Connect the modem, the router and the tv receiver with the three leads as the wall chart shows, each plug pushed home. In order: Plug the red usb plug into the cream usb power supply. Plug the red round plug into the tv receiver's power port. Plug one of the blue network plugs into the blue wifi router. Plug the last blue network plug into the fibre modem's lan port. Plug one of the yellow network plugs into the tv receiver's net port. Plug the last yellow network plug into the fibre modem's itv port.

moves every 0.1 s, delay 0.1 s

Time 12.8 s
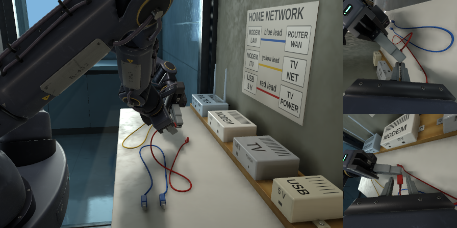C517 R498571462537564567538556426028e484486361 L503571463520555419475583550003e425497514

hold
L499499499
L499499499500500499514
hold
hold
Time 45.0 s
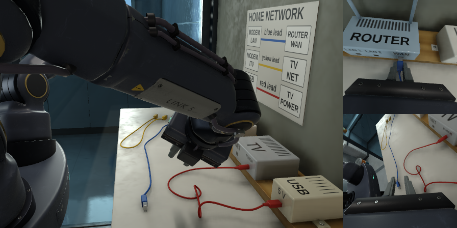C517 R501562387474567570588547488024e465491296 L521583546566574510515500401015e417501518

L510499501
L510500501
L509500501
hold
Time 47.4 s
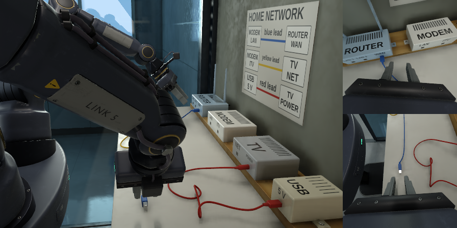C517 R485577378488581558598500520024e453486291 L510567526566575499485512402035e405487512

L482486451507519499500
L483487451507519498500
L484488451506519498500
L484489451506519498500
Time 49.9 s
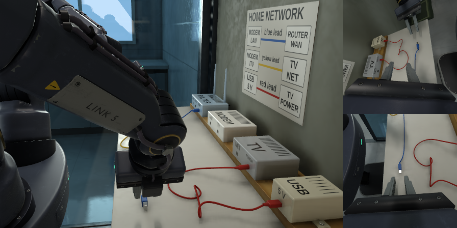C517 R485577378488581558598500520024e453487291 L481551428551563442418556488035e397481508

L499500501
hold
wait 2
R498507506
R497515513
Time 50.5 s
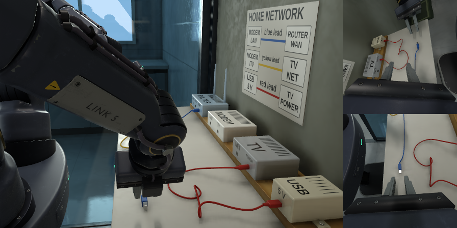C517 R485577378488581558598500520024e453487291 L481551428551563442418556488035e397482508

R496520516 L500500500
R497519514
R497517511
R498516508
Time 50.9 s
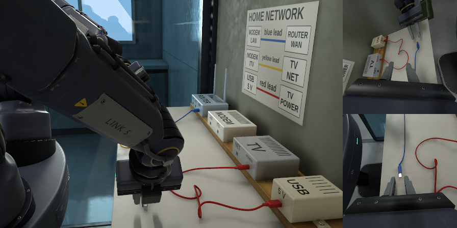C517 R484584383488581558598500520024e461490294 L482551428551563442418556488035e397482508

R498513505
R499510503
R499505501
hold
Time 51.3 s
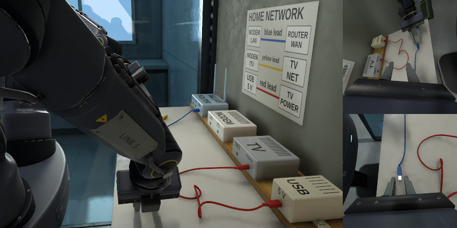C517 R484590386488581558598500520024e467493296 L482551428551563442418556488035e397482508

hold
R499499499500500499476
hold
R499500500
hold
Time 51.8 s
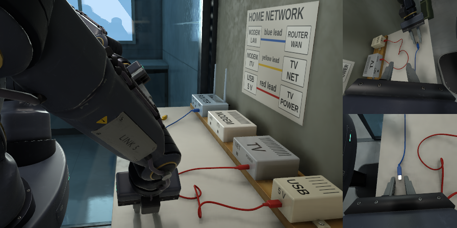C517 R484591386489581558598499520024e467493296 L482551428551563442418556488035e397482508

hold
hold
hold
hold
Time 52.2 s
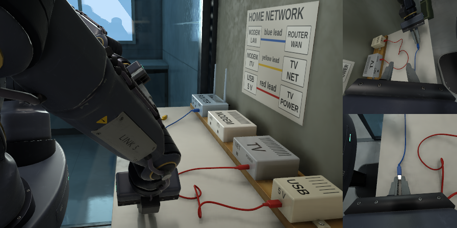C517 R484591386489581558598499520007e467493296 L482551428551563442418556488035e397482508

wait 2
R500492501499500502500 L500501498
R501484503498501505500 L502504497
R503480506496501510500e503495508 L503506496
R504482508494501515500e511500511 L503506495
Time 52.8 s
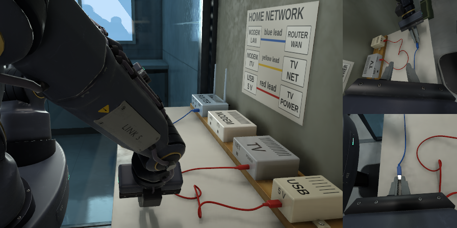C517 R484587386486581556598504519007e466491297 L482553427551563442418556488035e399481508

R505484511494501518500 L504506494
R505486512494502518500 L504507494
R505487512495502518500 L505508494
R506487513495501519500 L505509494
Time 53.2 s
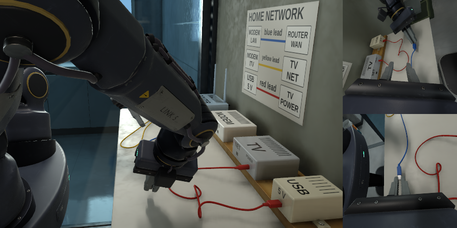C517 R486581391467580550594530516007e472492303 L484556425551563442418556488035e404480506

R507488514496501519500 L505509493
R508489515497502519500 L505509492
R507490514498502518500e523522515 L505509492
R508490515498502519500e523525515 L505509493
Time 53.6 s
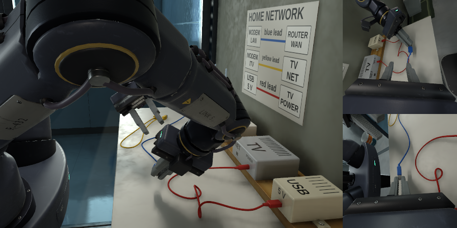C517 R490576397447571547583555511007e482497310 L487560422551563442418556488035e411478503

R508491516499502519500 L505508493
R509491516500502519500 L505507493
R509491515500502518500 L505507494
R508492514501502516500 L505507493
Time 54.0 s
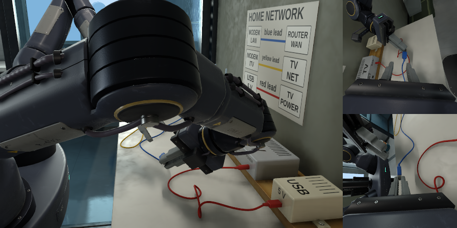C517 R494572403431554547565575509007e490507317 L489563419551563442418556488035e418477499

R504495510501501511500 L509511489
L512515485
L512516484
L510513488
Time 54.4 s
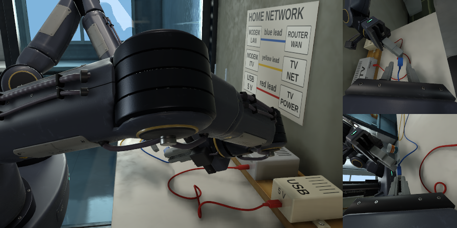C517 R495571406425545549555583508007e495513321 L494569414551563442418556488035e427476494

L505507493
hold
hold
hold
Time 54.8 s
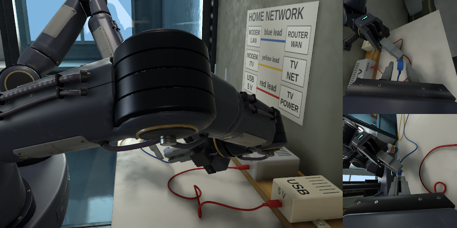C517 R495571406425545549555583508007e495513321 L496571412551563442418556488035e434477489

hold
L499499500500500500465
hold
hold
hold
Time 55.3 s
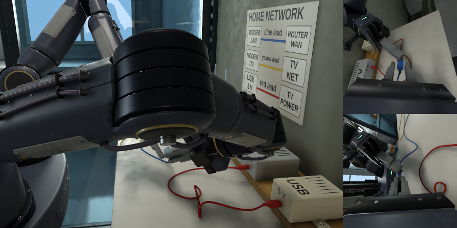C517 R495571406425545549555583508007e495513321 L496571412551563442418556488019e434477489

hold
hold
R499500500500500500514
R499500500500500500510
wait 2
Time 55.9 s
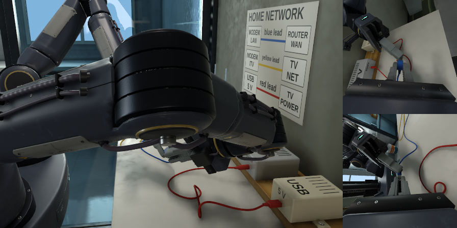C517 R496571406425545549555583508009e495513321 L496571412551563442418556488015e434477489

R499499500
hold
R499499500500500500507 L499500502
R502498498 L500500511500496501500
R504496497500500499500 L500501521500490503500
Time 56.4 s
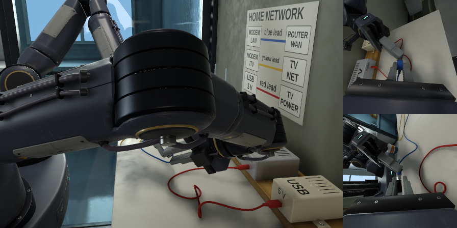C517 R496571406425545549555583508017e495513321 L496571413552563442418556488015e434477489

R506495496500500497500 L501501531499485506500
R506496496500500495500 L502501536499483507500
R507497496500499494500 L504502540498482507500
R507496496500499494500 L505502540498481506500
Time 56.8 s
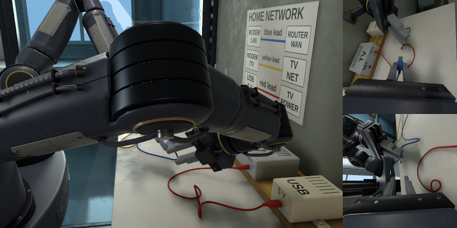C517 R498569405427548549559580508024e494512321 L497572426557567453418549470015e428474489

R507496496501500493500 L505502541498480506500
R506496495501500493500 L505502541497480506500
R506497495501499493500e497497496 L505502540496481506500
R506496496501499494500 L506503540496481506500
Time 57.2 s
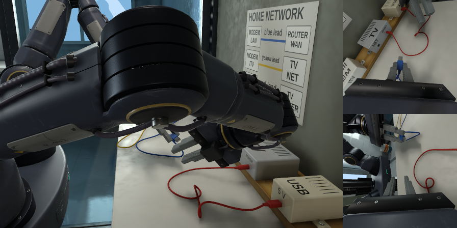C517 R501568403432554549566574510024e492509320 L499573442563570466426540446015e422471489

R507497496501500494500 L507502540496481506500
R507496495501500493500 L507502539495481505500
R507496495501500493500 L507503540495481505500
R507496495501499493500 L508504540495481504500
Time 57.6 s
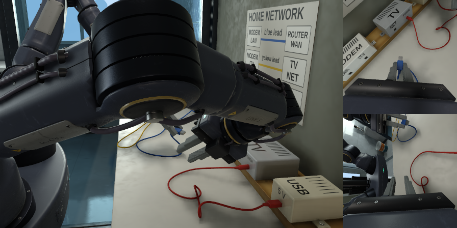C517 R505567401437560549573568511024e491507318 L503574459564574479441530425015e419470490

R506497496501499494500 L509503539494481503500
R507496496501500493500 L509504539494480503500
R507496496501500493500 L510504539494480502500
R507496495501500493500 L511504537493481502500
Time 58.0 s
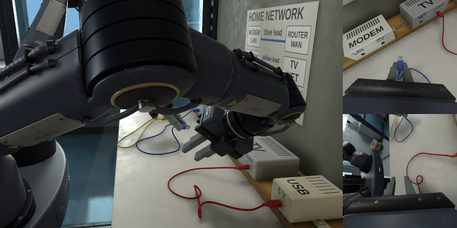C517 R508565399442565550579560512024e489504317 L507576475565576490462520410015e419471490

R507496496502499494500 L513505538493481501500
R506496496502499494500 L514505536493481501500
R506497496502500494500 L516506536493480500500
R505497496501500495500 L518507533494481499500
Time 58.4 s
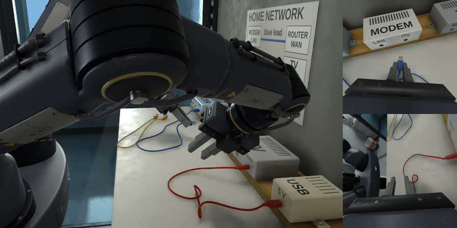C517 R511564398448569551584553515024e487502316 L512579490564576499488509401015e423473491

R505497496501500495500 L519508529494482499500
R505496497501500495500 L520508522495485499500
R502498498501500497500 L518507514497490499500
R500499499 L515506508499495499500
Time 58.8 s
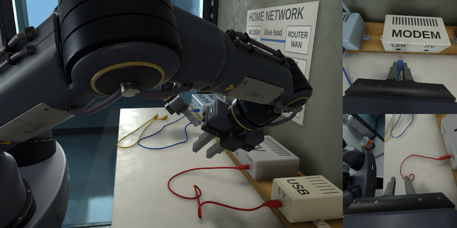C517 R513563396453571552587547515024e486500315 L521582501564576508511501401015e431477491

L508503504
hold
L499499500500500500500
hold
hold
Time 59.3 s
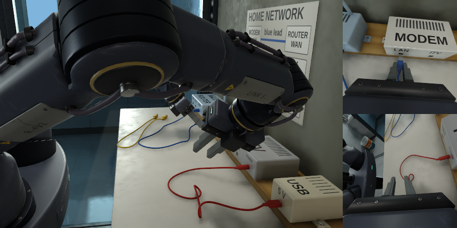C517 R513563396453571552587547515024e486500314 L524584502564576510514501401015e436479490

L502499500500499500500
L504499500
L506499500
L506499500
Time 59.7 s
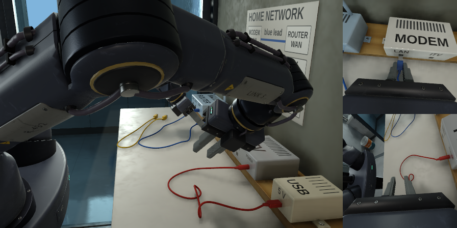C517 R513563396453571552587547515024e486500314 L525584503564576510515500401015e437479489

L507499501
L508499501
L510500501
L510500501
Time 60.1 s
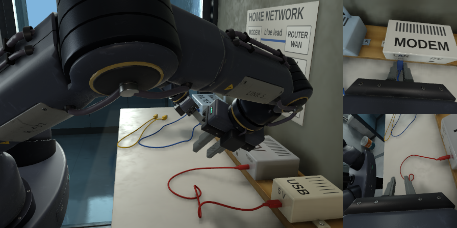C517 R513563396453571552587547515024e486500314 L528583503564576510515500401015e439480488

L509500501
hold
L501500500
L498500500
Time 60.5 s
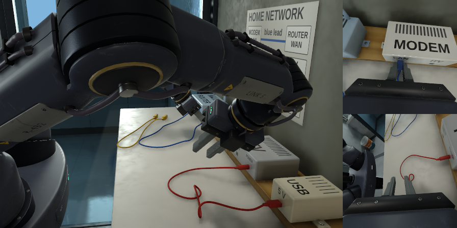C517 R513563396453571552587547516024e486500315 L529583503564576510515500401015e440480487

hold
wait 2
L499500499500500500517
hold
L500500500
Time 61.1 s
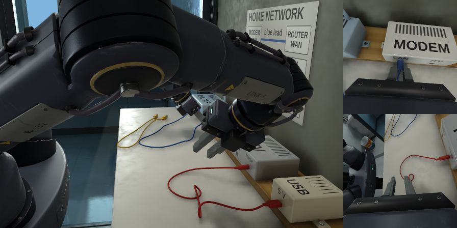C517 R513563396453571552587547515024e486500314 L529583503564576510515501401015e440480488

hold
hold
L498497500
L494490499
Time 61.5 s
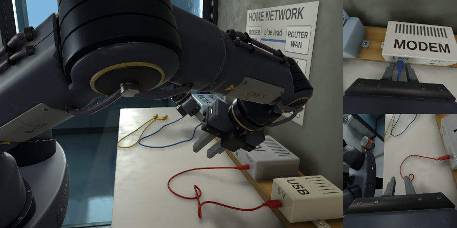C517 R513563396453571552587547515024e486500314 L529584503564576510515500401032e440480488

L488483498
L482477497
L477474496
L474472496
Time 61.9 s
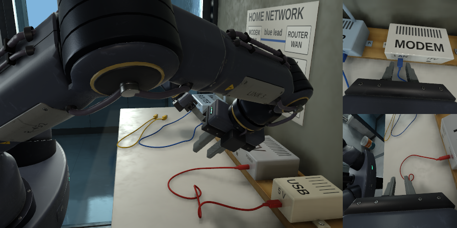C517 R513563396452571552587547515024e486500314 L525578502564576510515501401032e435476486

L472474496
L473479496
L475483496
L478488497
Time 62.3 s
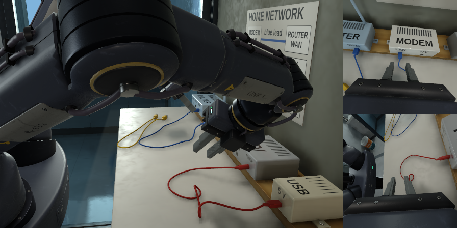C517 R513563396452571552587547516024e486500314 L515568501564576510515501401032e423467482

L481491497
L488495499
hold
hold
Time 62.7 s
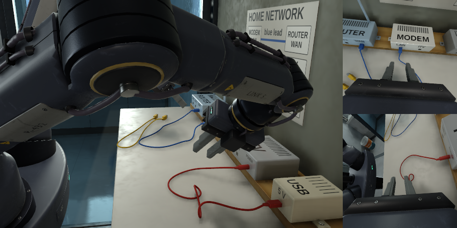C517 R513563396453571552587547516024e486500314 L507564500564576510515501401032e416464480

hold
L499499499
B501506500
B501516500
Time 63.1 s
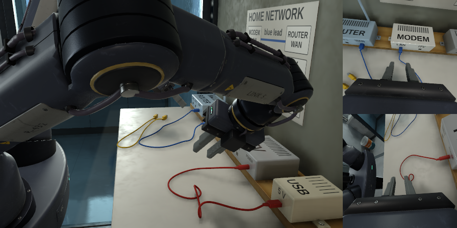C517 R513563396453571552587547515024e486500314 L507564500564576510515500401032e416464480

B502529500
B503540500
B505550499
B505557499
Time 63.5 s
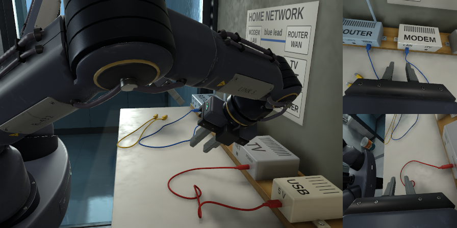C517 R512563406453571552587547516024e484500325 L506564509564576510515501401032e414464490

B505563500
B505568500
B506571499
B506569499
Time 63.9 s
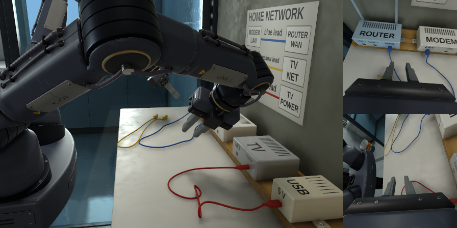C517 R508563431453571552587547515024e480500350 L502564535564576510515501401032e410464515

B506566500
B505562500
L499499500 B504554500
B504546499
